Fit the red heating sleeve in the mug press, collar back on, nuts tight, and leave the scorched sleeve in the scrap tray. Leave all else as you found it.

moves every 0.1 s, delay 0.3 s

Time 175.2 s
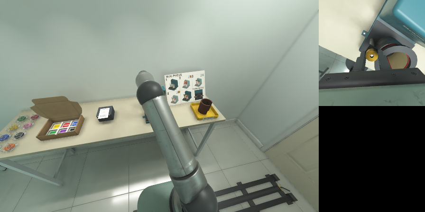C543 R475646414500600500568500574029e493560329 E489543

hold
hold
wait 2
R500489500
R502477500500499500500
R510475501500495500500
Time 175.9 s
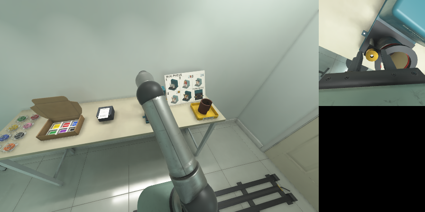C543 R475646414500600500568500573045e493560329 E489543

R520480504500490500500
R537489508500481500500
R552496511500473500500
R559500512500471500500
R557501511500471500500
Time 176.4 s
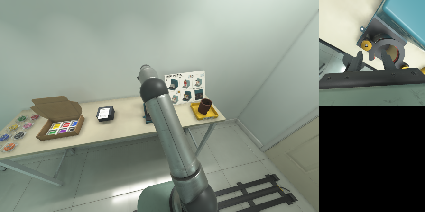C543 R485636416500600500555500584045e499556329 E489543

R545503509500476500500
R532507507500483499500
R518516504500491499500
R507523501500497500500
R501521500
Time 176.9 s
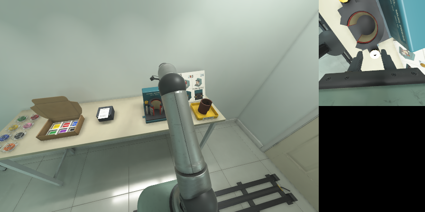C543 R511637421500600500510500599045e513555334 E489543

R499513500
R500506500
R500503500500500500460
R500501500500500500460
R500500499500500500472
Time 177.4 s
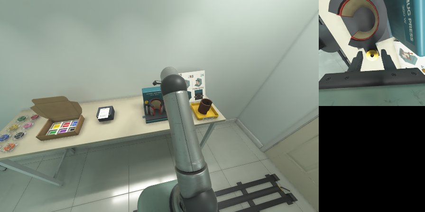C543 R513646422500600500507500600045e514558336 E489543

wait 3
R500500499500512500500
R500500499500524500500
R500500499500529500500
R500500499500531500500
R500501499500531500500
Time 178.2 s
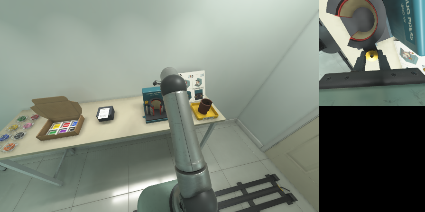C543 R513646422500600500519500598028e513558336 E489543

R500501499500529500500
R500501500500523500500
R500500500500515500500
R500500500500508500500
hold
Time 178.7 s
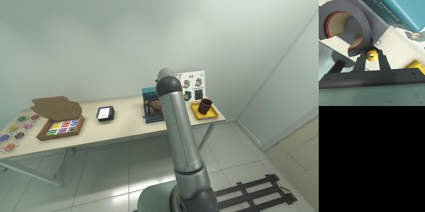C543 R513646422500600500565500576029e509559336 E489543

hold
R500500500500501500521
hold
hold
hold
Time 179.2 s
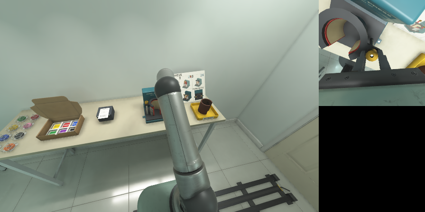C543 R513646422500600500571500570029e509559336 E489543

R500498500
R500485500
R500470498500498500500
R502463489500488500500
R504462478500475500540
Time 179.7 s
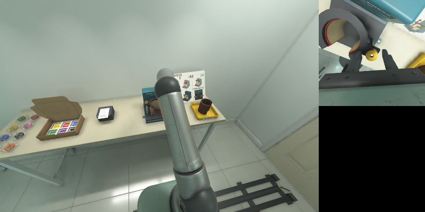C543 R513643422500600500572500569050e509558335 E489543

R507462466500461500540
R509465459499454500540
R507475467499462499521
R504485479500476500500
R501494490499488500500
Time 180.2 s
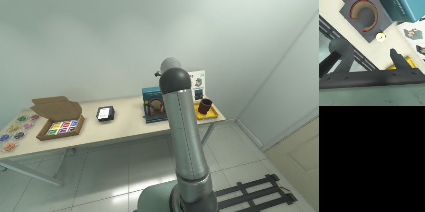C543 R516623408500600500525500597098e515542320 E489543

R501498497
R500500501
hold
hold
hold
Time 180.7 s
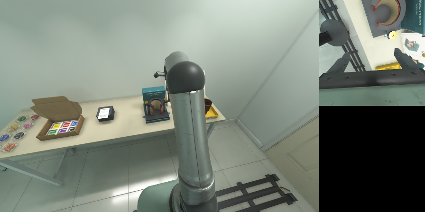C543 R517619402500600500501500600110e518538314 E489543

hold
hold
hold
hold
hold
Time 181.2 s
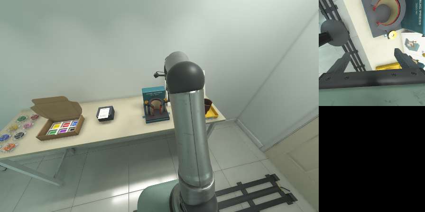C543 R517618402500600500502500600110e517538314 E489543

hold
hold
hold
hold
hold
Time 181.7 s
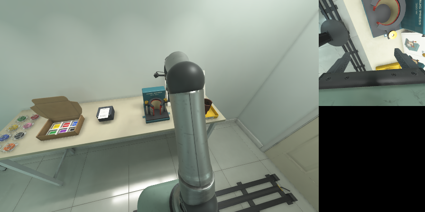C543 R517618402500600500502500600110e517538314 E489543

done
